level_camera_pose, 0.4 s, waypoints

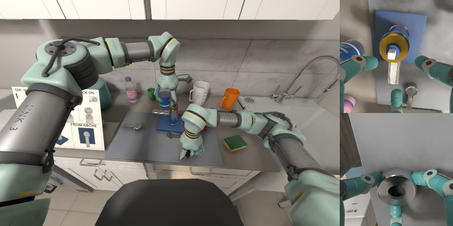R 87 503 272, 0 100 0, 63 0 77, 47, tips 0 -31 145, 27 16 146, -28 16 146. L -6 336 465, 2 100 9, 46 7 -89, 59, tips 0 37 147, 32 -19 146, -32 -18 147. Base. Head -1 42. Camera 530, 0 68 74, 100 0 0
R522626318500600500563500577047t500500500i500500500m500500500 L499584366502600509546507411059t500500500i500500500m500500500 B500500500 E500500

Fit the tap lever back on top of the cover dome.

R521616319499600502563499577032t500530486i461479475m539479475 L484593362507596526572514431058i499500500m500501500
